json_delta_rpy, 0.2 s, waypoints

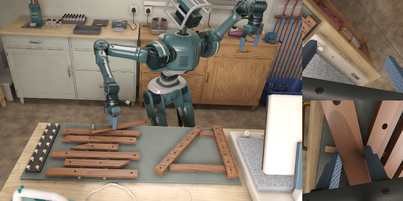R 170 -577 42, 25 -16 -96, 96 -10 27, 37. L 414 117 451, 1 0 -100, 0 100 0, 110. Base. Camera 1171 -1106 952, -66 51 -55, 59 81 5

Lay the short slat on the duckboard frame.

{"right": {"position": {"x": -0.9, "y": 0.6, "z": 14.8}, "grip": 0.00}, "base": {"forward": 0.0, "left": -0.3, "turn_left": 0.0}}
